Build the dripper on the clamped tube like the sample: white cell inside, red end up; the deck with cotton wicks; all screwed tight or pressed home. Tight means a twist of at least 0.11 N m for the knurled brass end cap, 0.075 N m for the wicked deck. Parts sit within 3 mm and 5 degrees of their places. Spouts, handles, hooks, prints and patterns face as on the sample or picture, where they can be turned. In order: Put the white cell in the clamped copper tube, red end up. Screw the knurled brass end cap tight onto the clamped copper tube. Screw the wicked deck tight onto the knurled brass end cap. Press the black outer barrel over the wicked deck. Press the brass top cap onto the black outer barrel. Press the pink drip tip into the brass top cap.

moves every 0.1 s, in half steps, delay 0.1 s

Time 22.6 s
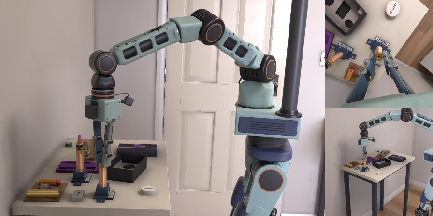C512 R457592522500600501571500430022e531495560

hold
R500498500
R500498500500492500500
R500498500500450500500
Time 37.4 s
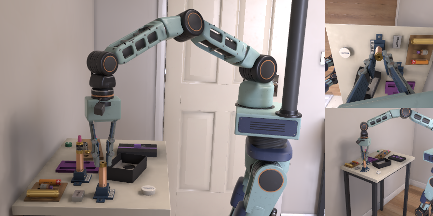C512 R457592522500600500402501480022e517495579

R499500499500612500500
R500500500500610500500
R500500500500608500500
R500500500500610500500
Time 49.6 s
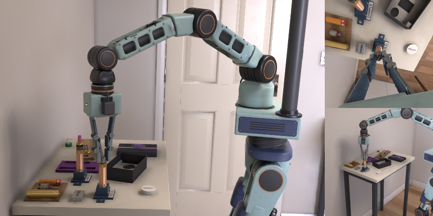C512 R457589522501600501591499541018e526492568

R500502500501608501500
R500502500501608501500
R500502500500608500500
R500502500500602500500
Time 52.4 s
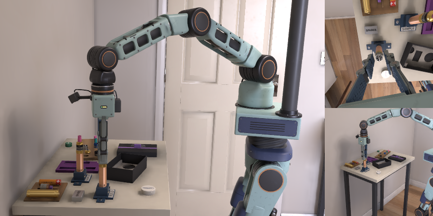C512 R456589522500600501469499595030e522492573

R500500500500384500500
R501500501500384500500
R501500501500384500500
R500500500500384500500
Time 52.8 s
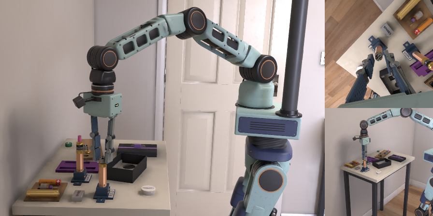C512 R457589522500600501403500526030e519493578

R500500500500386500500
R500500500501384499500
R500500500501384499500
R499500499500384500500
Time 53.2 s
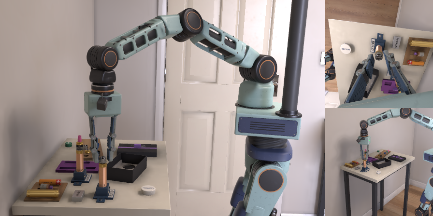C512 R457589522500600501413501451030e517494580

R500500500499386499500
R501500501499382499500
R500500500500384500500
R500500500500394500500
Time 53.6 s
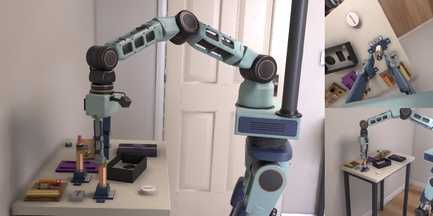C512 R457589522501600501482501402030e514496584

R500500500500434500500
R499500501500476500500
hold
hold
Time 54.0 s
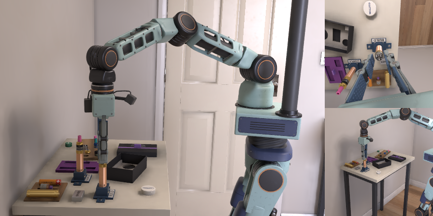C512 R456589522500600501522501403030e513497585

R500500500500502500471
hold
hold
R500500500
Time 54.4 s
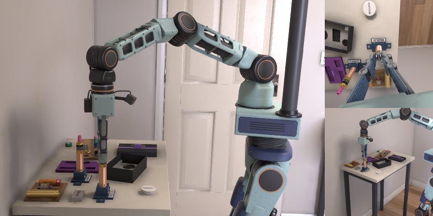C512 R456589522500600501522501402019e513497585

hold
hold
R500500500500508500500
R500500500500548500500
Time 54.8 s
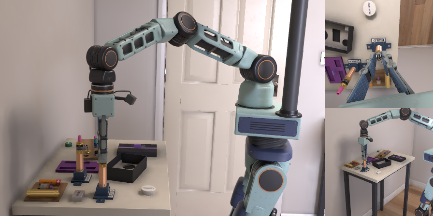C512 R456589522500600501521501402018e513497585

R500500500500592500500
R500500500500612500500
R500500500500614500500
R501500499501616501500
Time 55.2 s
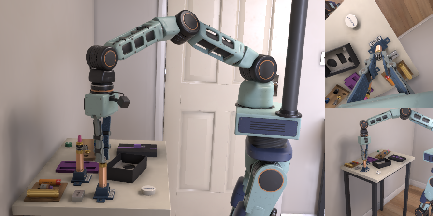C512 R456589522501600501455501411018e514496583

R501500499501614501500
R501500499500616500500
R499500499500618500500
R499500499500618500500
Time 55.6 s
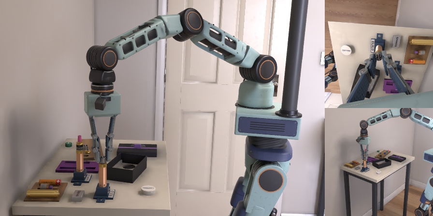C512 R457589522501600501403501478018e517494580

R499500499501616501500
R499500499501614501500
R499500499500614503500
R499500499500616503500
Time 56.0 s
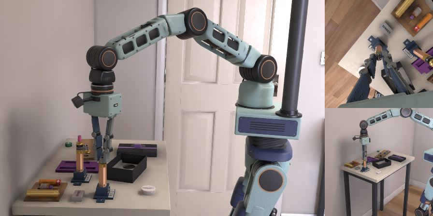C512 R457589522501600501428500569018e520492575

R499502499501616501500
R499502499501614501500
R499502499501614501500
R499502499501618501500
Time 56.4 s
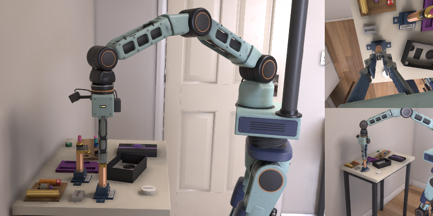C512 R457589522501600501496499600018e522492572

R499502499501618501500
R497502500501618501500
R497502500501614501500
R499502501501616501500
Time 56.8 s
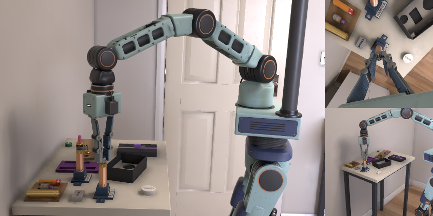C512 R457589522501600501582499558018e526492568

R499502501501614501500
R500502500501616501500
R500502500501616501500
R500502500500614500500
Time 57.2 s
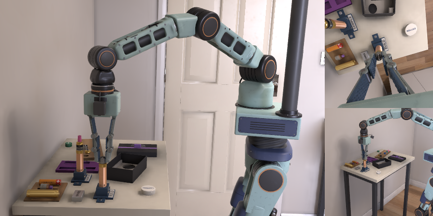C512 R457589522500600501599500485018e528493565

R500502500500608500500
R500502500501566501500
R500502500501524501500
hold
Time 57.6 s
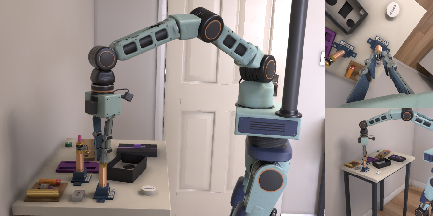C512 R457589522500600501571500429018e531493562

hold
R500502500500500500511
hold
hold
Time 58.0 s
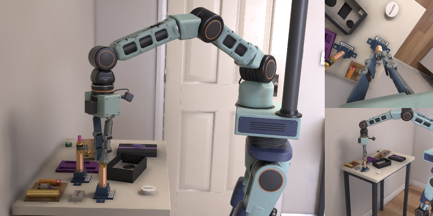C512 R457589522500600501571500429022e530493562

hold
R500498500500492500500
R500498500500452500500
R499500501500412500500
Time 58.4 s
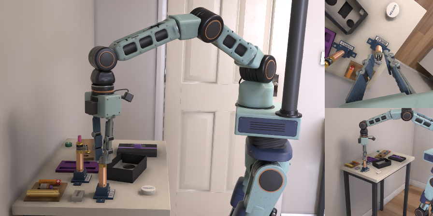C512 R457589522500600501581500441030e530493562

R500500500500396500500
R500498500500390500500
R500498500500390500500
R499500501500388500500
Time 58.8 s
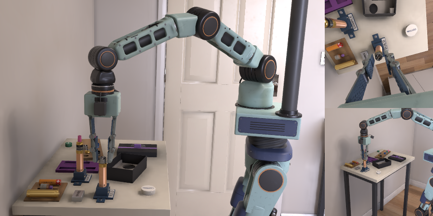C512 R457589522500600501600500508030e528492565

R499500499500392500500
R500500500501392499500
R500500500501392499500
R500502500499392499500
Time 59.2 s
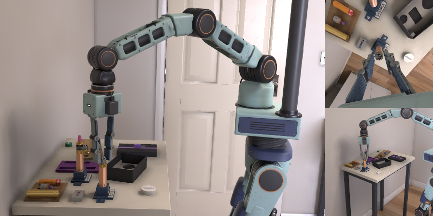C512 R456589522500600501561499579030e526492568

R500500500499390499500
R500500500500388500500
R500500500500390500500
R501500499500390500500
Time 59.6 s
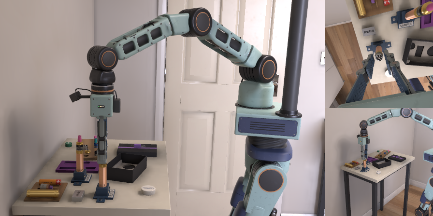C512 R456589522500600501482499598030e523492572

R500500500500390500500
R500500500500390500500
R500500500501392499500
R500500500501390499500
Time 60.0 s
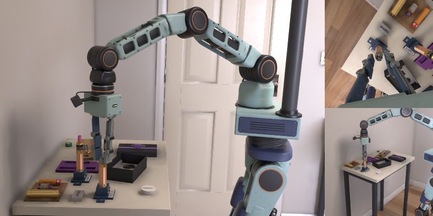C512 R456589522500600501410500543030e520493576

R500500500499392499500
R500500503499390499500
R501500501500390500500
R500502500500398500500
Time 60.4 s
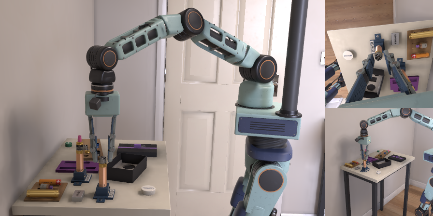C512 R456589522500600501407501463030e517494580

R501500499500436500500
R500500500500478500500
hold
R499500499
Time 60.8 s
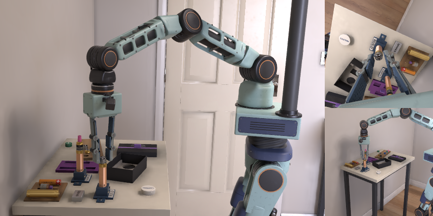C512 R457589522500600501422501438030e516494581

hold
R500500500
R501500501500500500471
hold
hold
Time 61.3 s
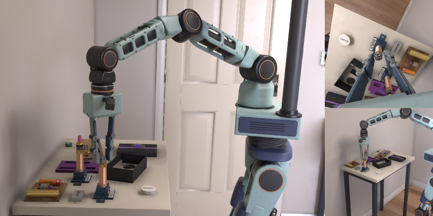C512 R457589522500600501421501438030e516495581

hold
hold
hold
R499500499500508500500
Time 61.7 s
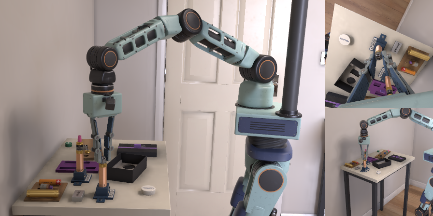C512 R457589522500600501421501438019e516494581

R499500499500546500500e501500499
R500500500500588500500
R500500500500606500500
R499500499501610501500
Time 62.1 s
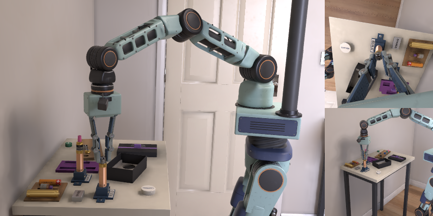C512 R457589522501600501402501478018e517494580

R499500499501610501500
R499500499500610500500
R499500499500610500500
R499500499501610501500
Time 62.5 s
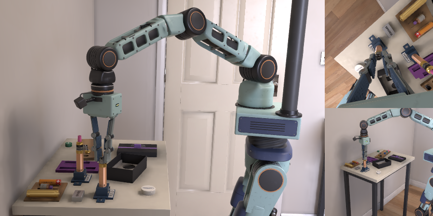C512 R457589522501600501413500549018e519493577

R499500499501610501500
R499500499500610503500
R499500499500612503500
R499500499501608501500
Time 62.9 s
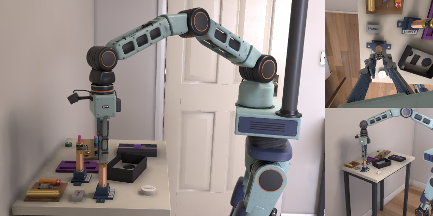C512 R457589522501600501478499598018e522492573

R499500499500610500500
R499500499501610501500
R499500499501608501500
R500500500501608501500
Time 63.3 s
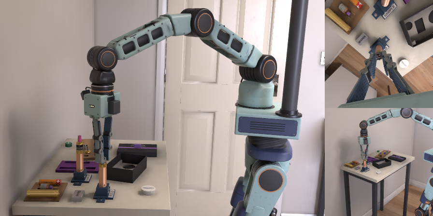C512 R457589522501600501565499576018e525492569

R500500500500612500500
R500500500500610500500
R500502500501610501500
R500502500501610501500
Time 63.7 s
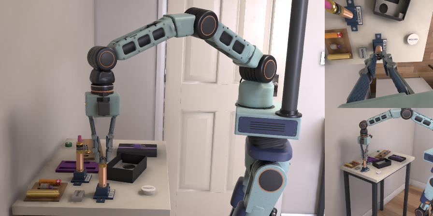C512 R457589522501600501600499503018e528493565

R500502500500610500500
R500502500500602500500
R500502500501562501500
R500502500501524501500
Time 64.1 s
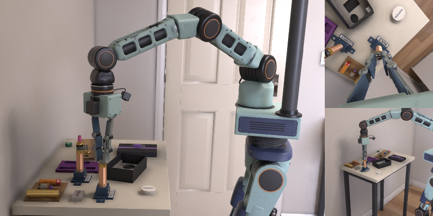C512 R457589522500600501574500433018e530493562

hold
hold
R500502500500498500511
hold
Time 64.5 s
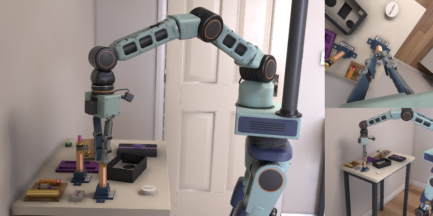C512 R457589522500600501571500429018e530493562

hold
hold
R500498500500492500500
R500498500500452500500
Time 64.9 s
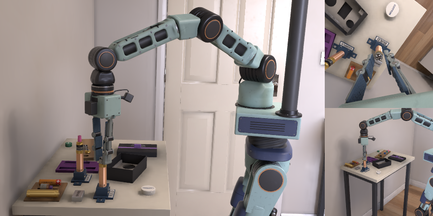C512 R457589522500600501571500430030e530493562

R500500500500406500500
R499500501500386500500
R497498500500382500500
R499498499500382500500
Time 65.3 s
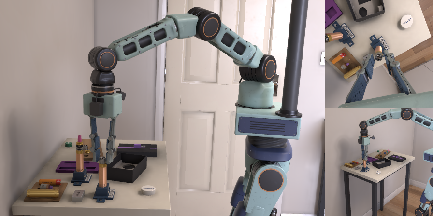C512 R457589522500600501600500491030e528492565

R500500500500380500500
R500500500500380500500
R500500500500384500500
R500500500500384500500
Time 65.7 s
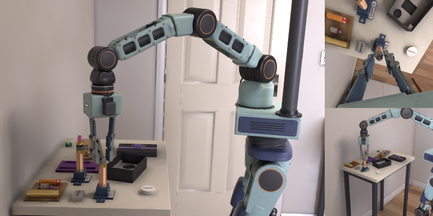C512 R456589522500600501568499573030e525492569

R501500501501382499500
R500500500501380499500
R500500500499382499500
R500500500499382499500
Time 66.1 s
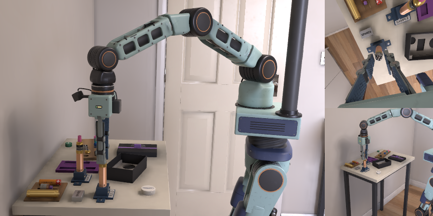C512 R456589522500600501497499600030e523492572

R499500501500382500500
R500500500500382500500
R501500499500384500500
R500500500500382500500
